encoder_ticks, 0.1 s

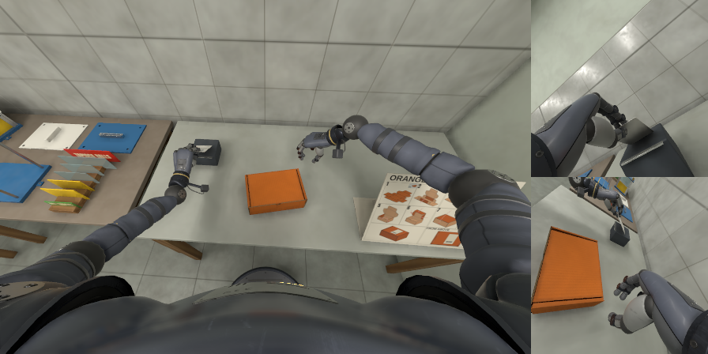R joints 57 42 -74 78 91 -47 -40, 582 -173 170, 0 0 -100, 44 90 0, 32, tips 15 23 124, 24 71 126, 6 70 126, -10 40 66, -21 39 59. L joints 20 37 -51 67 -103 -39 154, 645 298 139, 85 -5 -53, -53 3 -85, 0, tips 15 -40 124, 24 -51 125, 7 -51 125, -10 -41 57, -22 -41 52. Torso joints 850. Base. Head 0 58. Camera 120 0 767, 53 0 -85, 0 -100 0
2694,2525,1211,2936,3080,1509,1593,32,15,23,124,24,71,126,6,70,126,-10,40,66,-21,39,59,2279,2472,1473,2810,876,1606,3795,0,15,-40,124,24,-51,125,7,-51,125,-10,-41,57,-22,-41,52,850,0,0,2048,2047,2707

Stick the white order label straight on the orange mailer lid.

2694,2525,1211,2936,3080,1509,1593,32,15,23,125,24,71,126,6,70,126,-10,40,66,-21,40,59,2255,2502,1516,2904,939,1643,3710,0,16,-51,120,22,-46,123,6,-44,121,-11,-42,56,-21,-41,52,850,0,0,2048,2047,2707
